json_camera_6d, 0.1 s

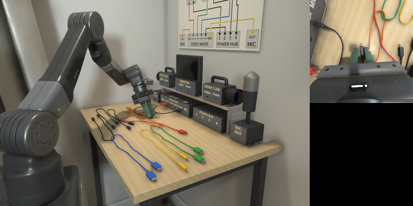R -21 58 1118, 37 93 -5, -66 22 -72, 20. Base. Camera 375, -3 -96 -27
{"arm": {"position": [-0.021, 0.058, 1.118], "rotation": [0.656, -0.301, -0.692, -0.658, 0.221, -0.720], "gripper": 0.020}, "base": [0.000, 0.000, 0.000]}

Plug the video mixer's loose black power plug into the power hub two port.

{"arm": {"position": [-0.023, 0.060, 1.120], "rotation": [0.655, -0.297, -0.695, -0.659, 0.224, -0.718], "gripper": 0.000}, "base": [0.000, 0.000, 0.000]}
